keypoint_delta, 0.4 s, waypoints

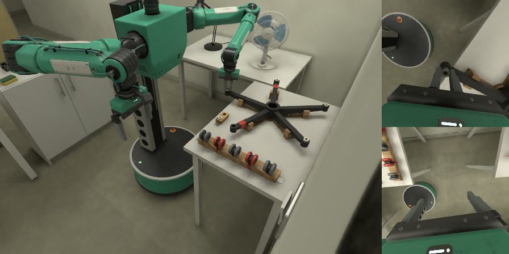R -191 476 557, 0 100 0, -54 0 -84, 110. L 195 738 1183, 1 100 1, 96 -1 -30, 20. Base. Camera 820, -2 66 75, 100 4 0

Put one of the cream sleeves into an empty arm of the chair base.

R501500500 L500503500513500497488500505 B500500500
